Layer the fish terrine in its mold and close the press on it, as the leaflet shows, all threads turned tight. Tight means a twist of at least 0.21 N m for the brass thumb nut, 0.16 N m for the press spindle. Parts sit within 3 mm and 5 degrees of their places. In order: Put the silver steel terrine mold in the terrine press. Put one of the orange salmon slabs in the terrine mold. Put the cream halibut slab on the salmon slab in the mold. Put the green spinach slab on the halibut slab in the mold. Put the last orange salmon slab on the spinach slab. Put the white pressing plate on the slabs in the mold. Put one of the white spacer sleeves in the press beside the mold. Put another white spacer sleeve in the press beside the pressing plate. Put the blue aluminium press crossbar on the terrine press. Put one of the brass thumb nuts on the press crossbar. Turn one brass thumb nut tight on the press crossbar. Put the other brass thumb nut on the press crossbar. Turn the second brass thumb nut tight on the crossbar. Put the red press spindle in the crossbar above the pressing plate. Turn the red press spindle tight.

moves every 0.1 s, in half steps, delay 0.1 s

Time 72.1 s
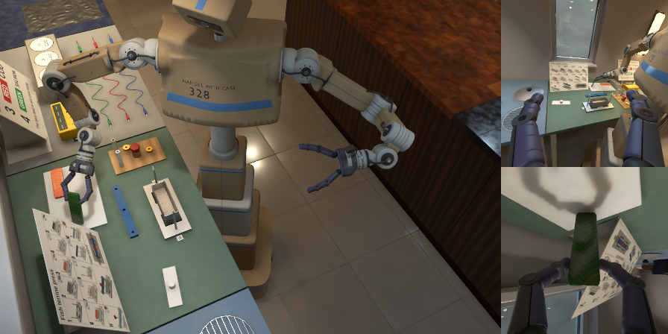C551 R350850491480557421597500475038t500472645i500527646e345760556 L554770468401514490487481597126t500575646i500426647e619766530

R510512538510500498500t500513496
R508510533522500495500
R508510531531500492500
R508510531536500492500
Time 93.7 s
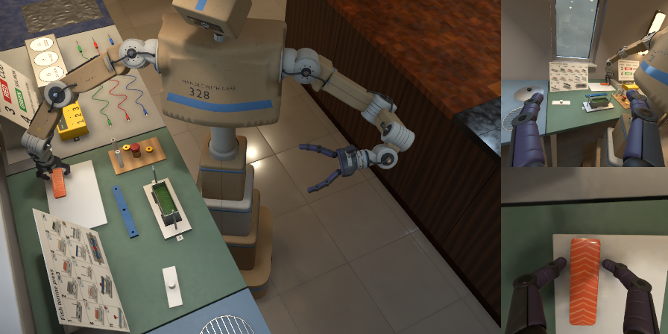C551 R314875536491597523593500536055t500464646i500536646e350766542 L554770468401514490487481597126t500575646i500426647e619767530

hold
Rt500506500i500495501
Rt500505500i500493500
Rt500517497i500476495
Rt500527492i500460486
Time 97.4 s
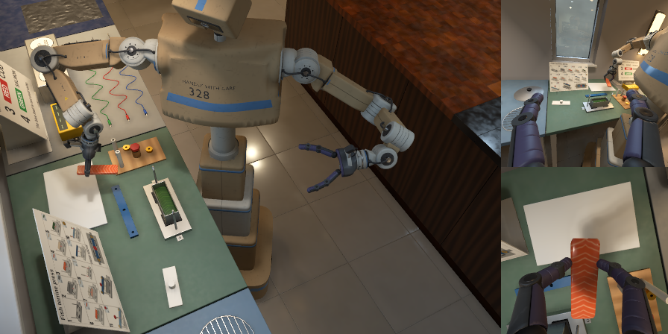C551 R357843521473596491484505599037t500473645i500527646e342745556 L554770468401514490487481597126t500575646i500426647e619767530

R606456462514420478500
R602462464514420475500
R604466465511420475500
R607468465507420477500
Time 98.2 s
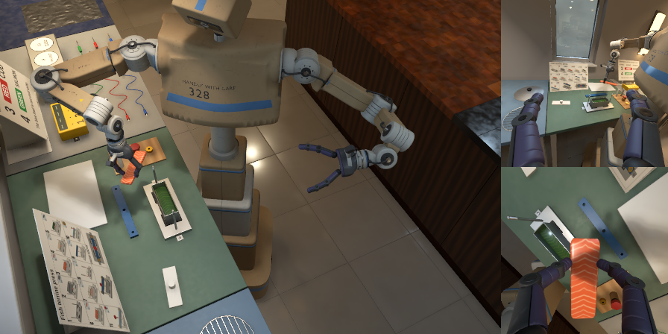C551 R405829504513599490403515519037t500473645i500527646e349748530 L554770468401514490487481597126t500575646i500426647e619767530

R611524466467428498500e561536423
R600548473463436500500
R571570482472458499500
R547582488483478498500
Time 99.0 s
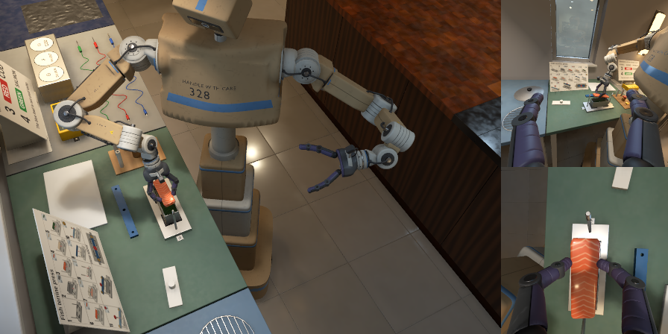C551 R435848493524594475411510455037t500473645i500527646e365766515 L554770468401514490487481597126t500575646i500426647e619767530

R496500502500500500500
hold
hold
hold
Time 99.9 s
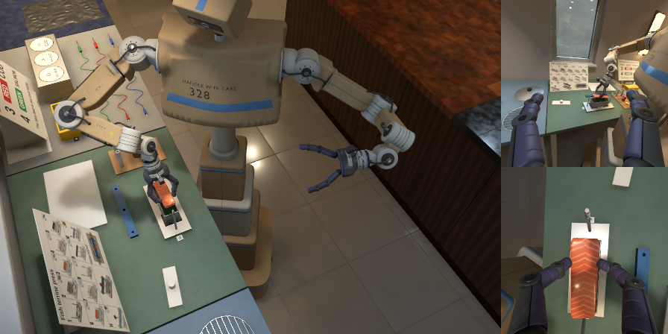C551 R434849494524594475411510455037t500473645i500526646e365767516 L554770468401514490487481597126t500575646i500426647e619766530

hold
R497510503501500498500
R496520505503500497500
R495530506
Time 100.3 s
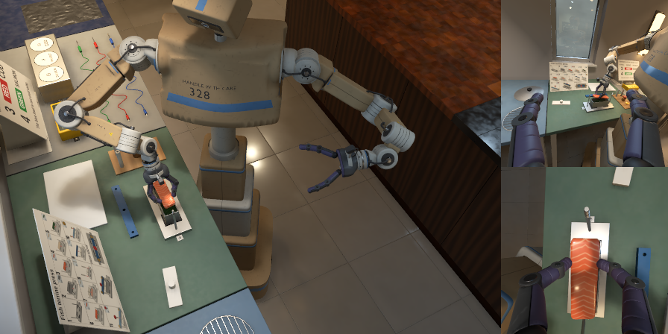C551 R434849494524594475411511455037t500473645i500526646e364767517 L554770468401514490487481597126t500575646i500426647e619766530

R493532508
R496528507
R498520506
R497512503
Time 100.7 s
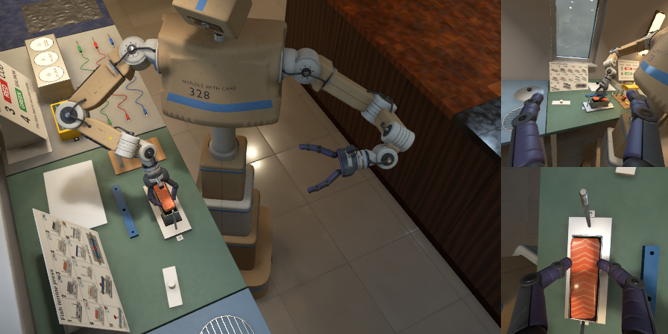C551 R434856495525594476411512455037t500473645i500526646e364771520 L554770468401514490487481597126t500575646i500426647e619766530

hold
R497498503
hold
Rt500513496i500480493
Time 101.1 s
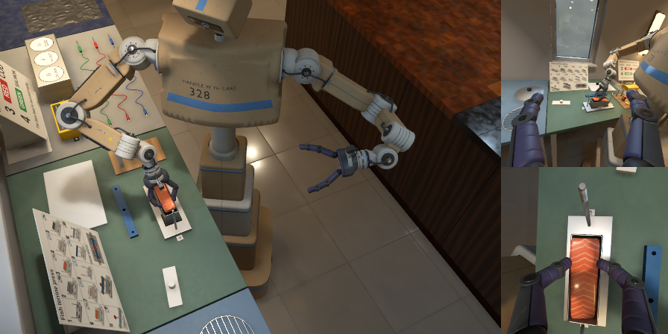C551 R434858495525594476411512455037t500473646i500526646e364771521 L554770468401514490487481597126t500575646i500426647e619766530

Rt500504499i500493498
Rt500499500i500501500
Rt500497500i500503500
Rt500496500i500505500
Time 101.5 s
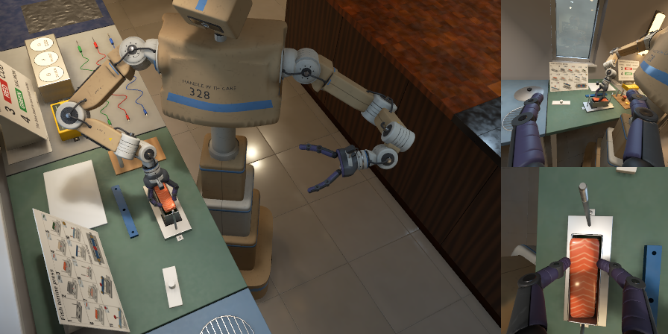C551 R434858495525594476411512455040t500470646i500527646e364771521 L554770468401514490487481597126t500575646i500426647e619766530

Rt500493500i500510501
Rt500495500i500511501
Ri500511501
Ri500503500
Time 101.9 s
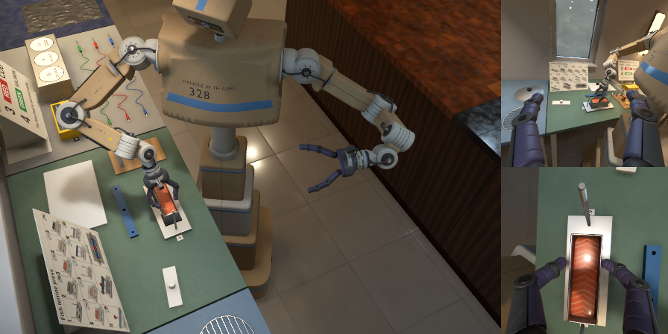C551 R433858495525594476411512455054t500464646i500535647e364771521 L554770468401514490487481597126t500575646i500426647e619766530

Ri500499500
hold
Ri500498500
hold
R499496502
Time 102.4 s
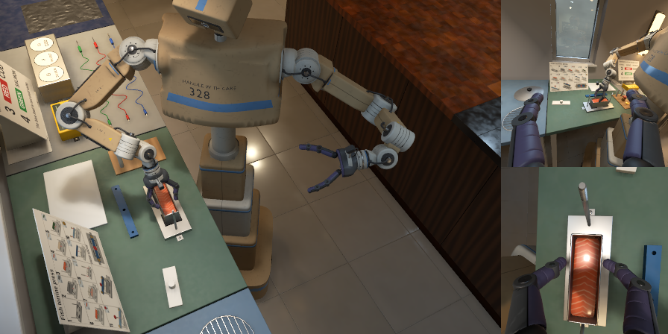C551 R433858495525594476411512455057t500464646i500537647e364771521 L554770468401514490487481597126t500575646i500426647e619766530

R497482503
R496462505
R494436500
R498420490
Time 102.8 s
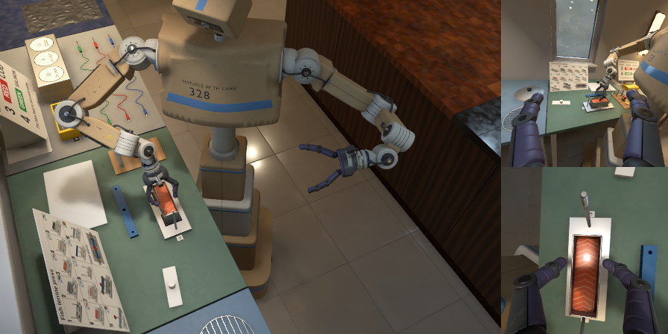C551 R433854495525594476411512455056t500464646i500536647e363770520 L554770468401514490487481597126t500575646i500426647e619767530

R507416458
R517424428
R522436416e536448439
R522448419
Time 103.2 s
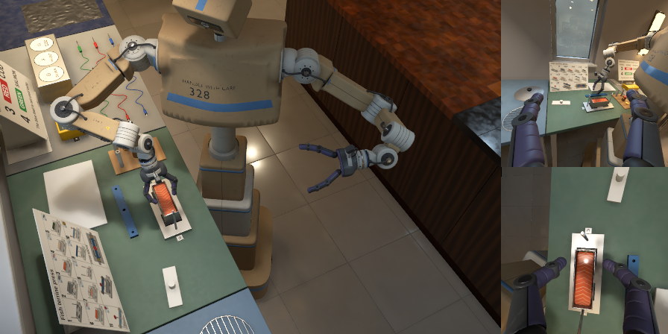C551 R435837485525594476412512455056t500464646i500536647e365760512 L554770468401514490487481597126t500575646i500426647e619766530

R515468439
R508486462
R503496484
hold
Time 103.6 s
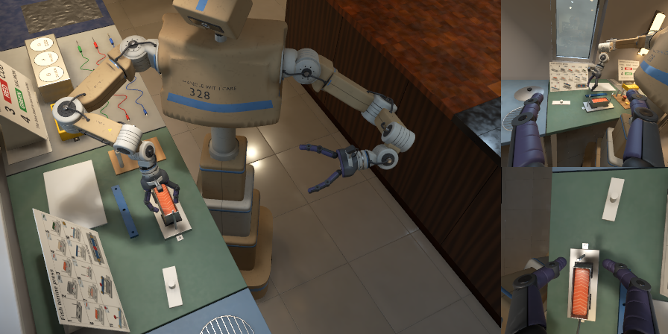C551 R438832473525594477411512455056t500464646i500536647e370754505 L554770468401514490487481597126t500575646i500426647e619767531

hold
hold
B501502503
B504507511
R499498502 B507515524
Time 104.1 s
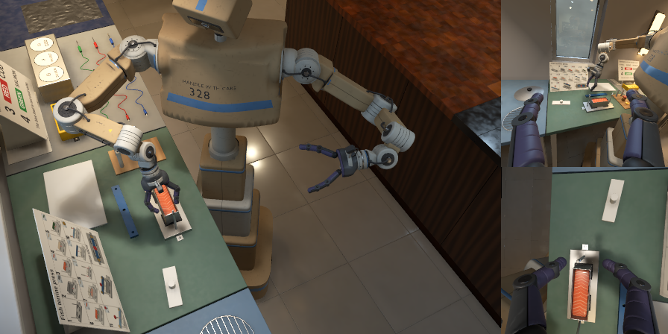C551 R439832473525594476412512455056t500464646i500536647e371754504 L555770468402514489487481597126t500575646i500426647e619767531

B511524537
B514532549
B517539560
B519545570
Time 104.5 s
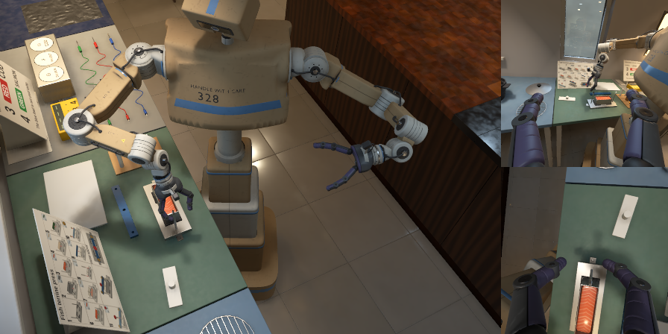C551 R455832464527594479416512447056t500464646i500536647e386754489 L571770470403514480478481596126t500575646i500426647e630766539

B520548574
B521552580
B521553582
B521552580
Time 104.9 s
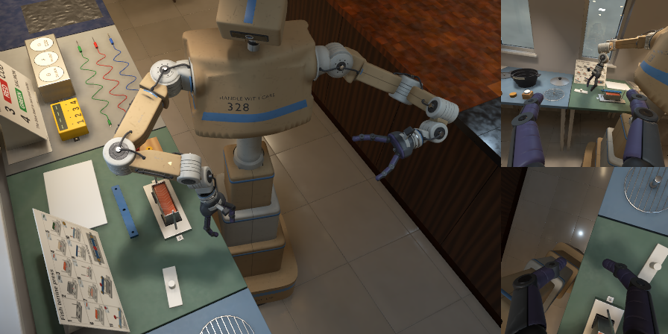C551 R495832451531594485429512430056t500464646i500536647e422754461 L607770481409514460458481589126t500575646i500426647e650767561

B521550577
B520548574
B518542566
B515536557
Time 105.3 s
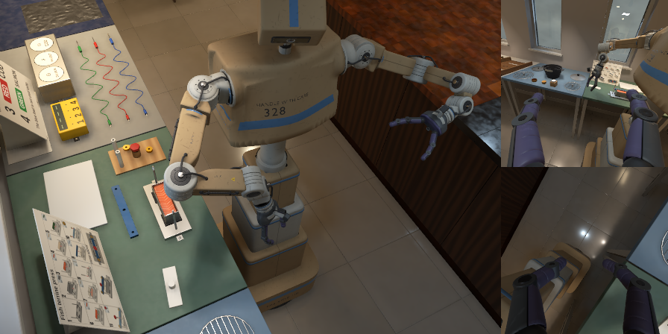C551 R540832448533594492446512417056t500464646i500536647e465754440 L642770501420514441440481577126t500575646i500426647e666767588

B513530546
B510522533
B506512519
hold
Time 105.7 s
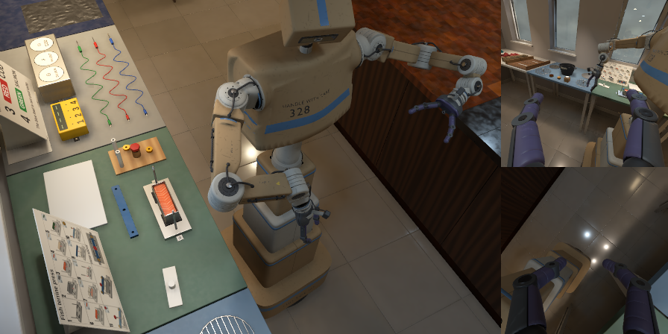C551 R567832450534594497458512410056t500464646i500536647e493754433 L661770517429514431430481569126t500575646i500426647e673767606

hold
hold
hold
hold
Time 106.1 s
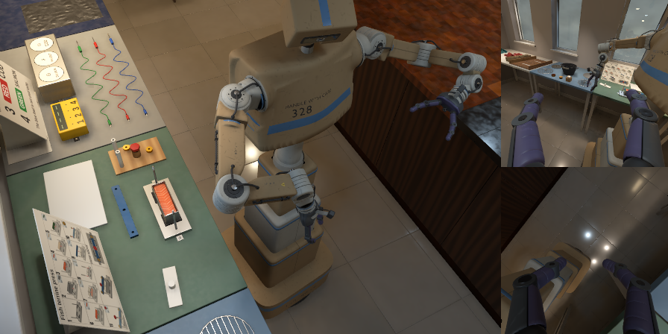C551 R568832450534594497459512410056t500464646i500536647e496754432 L662769519430514430429481568126t500575646i500426647e673767608

R487498500498510499500t500505500i500495500
R466498494495520496500
R434506491494530495500t500505500i500495500
R410514486492538493500t500505500i500495500
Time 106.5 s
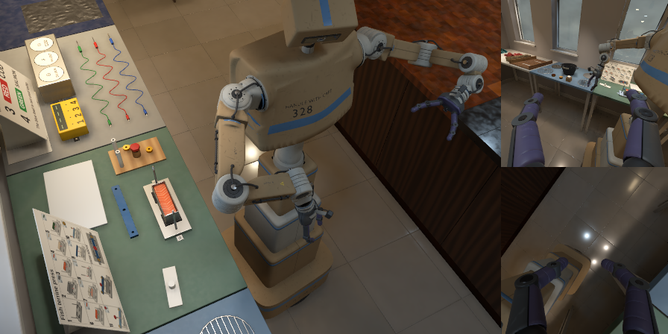C551 R566832450535593494453511412049t500467646i500533647e494755432 L663770519430514430429481568126t500575646i500426647e673766608

R389522481490542494500t500503500i500495499
R384526479490542494500t500512497i500481495
R379530478490544497500t500504499i500493498
R382528478490542499500t500498501i500503501
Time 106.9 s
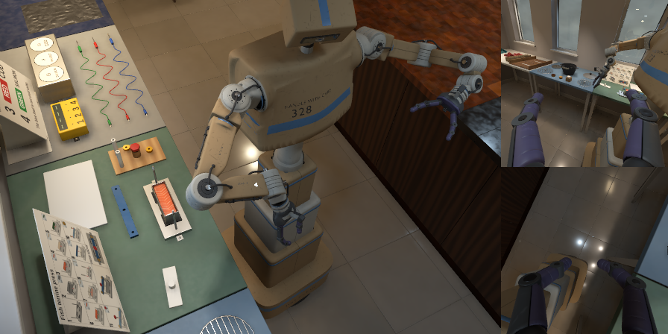C551 R546836445535591478431509428034t500474645i500524645e474757436 L662770519430514430429481568126t500575646i500426647e673767608

R382530478490540502500
R382530478490540502500
R384530479493538502500
R382530478494538500500
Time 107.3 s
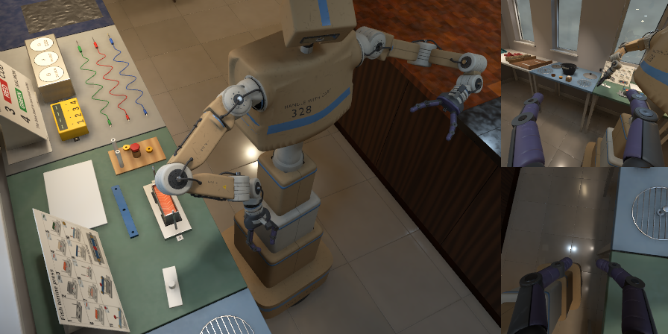C551 R522843441525589463413504451037t500472646i500526646e453756447 L662770519430514430429481568126t500575646i500426647e673766608

R383530476496538502500
R383530473496540502500
R386532476496538499500
R385532478493538499500
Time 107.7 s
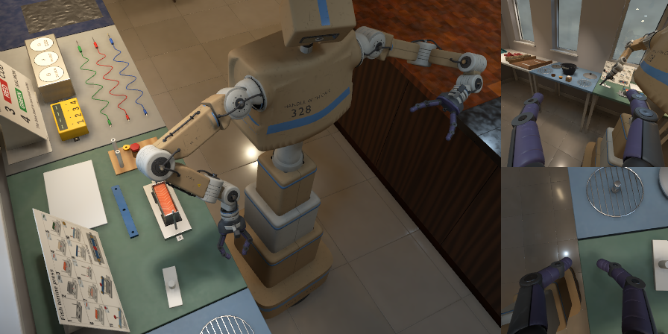C551 R501849436514589456404502473038t500472646i500527646e442750456 L662770519430514430429481568126t500575646i500426647e673766608

R385532478487536500500
R385534478483534498500
R386536479479530500500
R388536480476526503500
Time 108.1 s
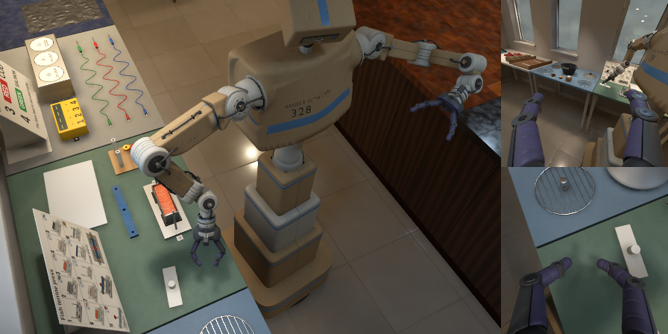C551 R476856431502586449400501499038t500472646i500527646e439749459 L662770519430514430429481568126t500575646i500426647e673766608

R399534482480526504500
R412532483485526505500e514534496
R435528487492518503500
R461520490496508502500
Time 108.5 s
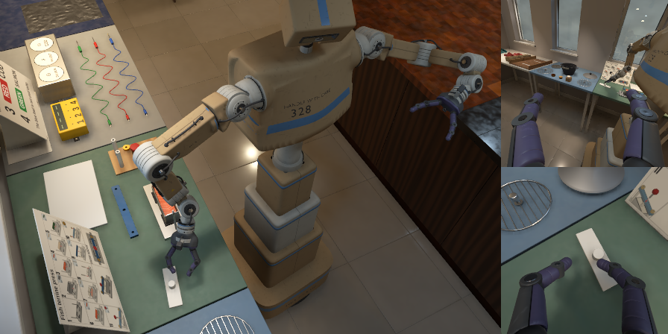C551 R451864426487578438402500520038t500472646i500527646e440756460 L662770519430514430429481568126t500575646i500426647e673766608

R480512499
hold
hold
hold
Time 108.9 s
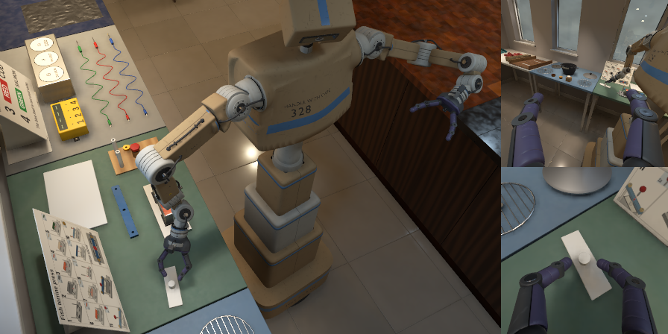C551 R446867424485576437403500524038t500472646i500527646e441758460 L662770519430514430429481568126t500575646i500426647e673766608

hold
hold
R503498503
hold
R503498503
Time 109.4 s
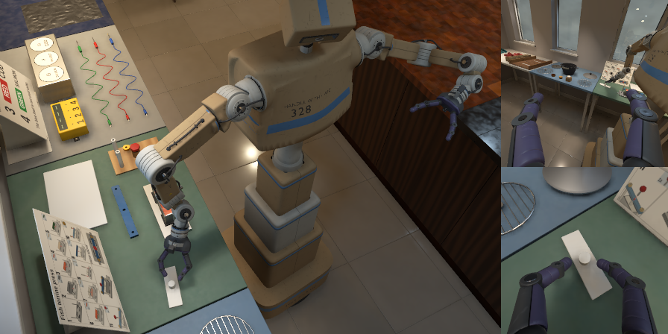C551 R446867425485576437403500524038t500472646i500527646e441758460 L662770519430514430429481568126t500575646i500426647e673766608

hold
hold
R495506496500502500500
R492516491
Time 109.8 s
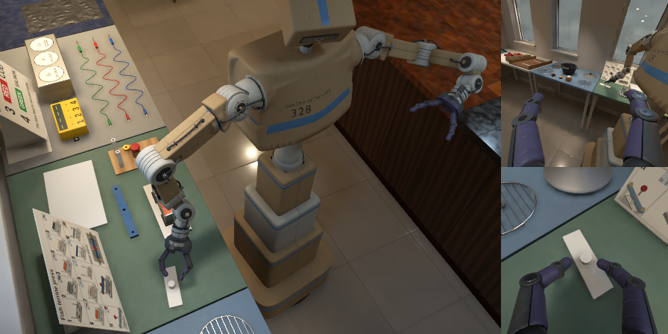C551 R447867425485576437403500524038t500472646i500527646e441759460 L662770519430514430429481568126t500575646i500426647e673766608

R493524486
R493526486
R496524489
R497520492
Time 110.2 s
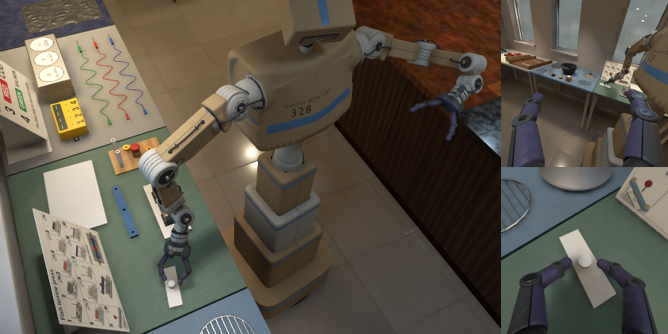C551 R446871422484576437403500525038t500472646i500527646e443762459 L662770519430514430429481568126t500575646i500426647e673766608

hold
hold
R499498502
R499498502
